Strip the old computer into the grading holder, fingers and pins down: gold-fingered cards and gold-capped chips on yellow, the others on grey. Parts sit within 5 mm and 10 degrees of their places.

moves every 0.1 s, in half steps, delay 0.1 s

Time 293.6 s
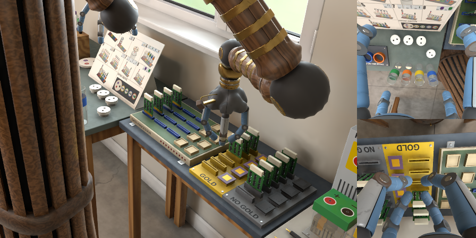C531 R543672517500600498516502599033t500474679i526500679m500526679r474500679e560581415 L437626632500600503600500492195t500610679i610500679m500390679r390500679e461581532

R430496579503498499500
R430496579503498499500
R431496580
R430494579503498499500
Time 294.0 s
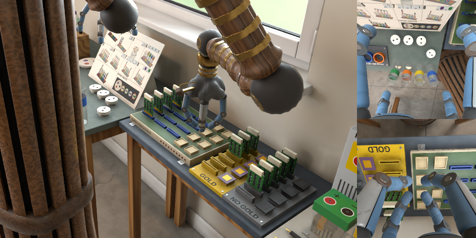C531 R528671535500600498515502599033t500474679i526500679m500526679r474500679e555589433 L437626632500600504600500492195t500610679i610500679m500390679r390500679e461582531

R430494579
R432496578503498499500
R432496578e446524582
R435496573503498499500e448520576
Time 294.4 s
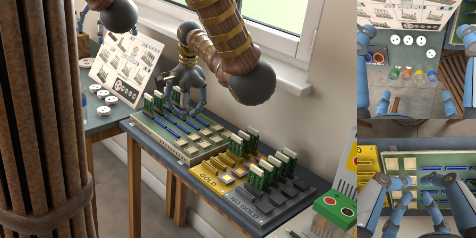C531 R511670555500600499514501599033t500474679i526500679m500526679r474500679e543596457 L437626632500600504600500492195t500610679i610500679m500390679r390500679e461582531

R439496568e464506576
R442494566
R444494567503498499500
R444496567e500468591
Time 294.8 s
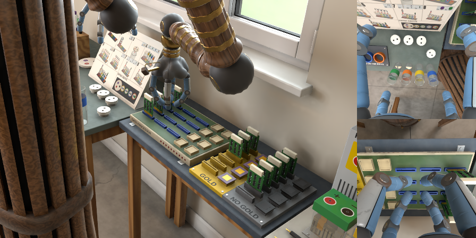C531 R498670571500600498512502599033t500474679i526500679m500526679r474500679e536596475 L437626632500600504600500492195t500610679i610500679m500390679r390500679e461582531

R441496572e503458597
R441496576e483464595
R440504569e468472581
R451516559e466478566
